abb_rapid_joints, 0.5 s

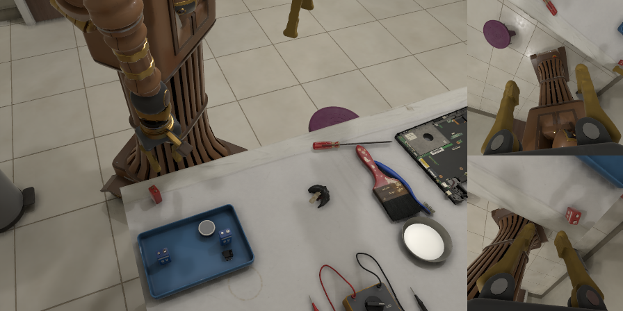R joints 144 26 -20 144 45 10 -43, 247 -351 91, 0 0 -100, -54 -84 -1, 38. L joints 119 8 80 86 118 88 -105, 430 -22 324, 0 0 -100, 0 -100 0, 100. Torso joints 316. Camera 595 -742 792, -24 54 -81, 91 42 1
T_ROB_R: MoveAbsJ [144.2,25.6,-19.6,143.7,45.1,9.7,-43.0], vmax, fine, tool0;
T_ROB_R: g_MoveTo 37.6;
T_ROB_L: MoveAbsJ [119.2,8.5,80.5,86.1,118.2,87.6,-105.4], vmax, fine, tool0;
T_ROB_L: g_MoveTo 100.0;
Set_torso [315.8];

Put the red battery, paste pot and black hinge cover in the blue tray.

T_ROB_R: MoveAbsJ [145.4,26.5,-30.8,137.6,37.0,1.2,-51.2], vmax, fine, tool0;
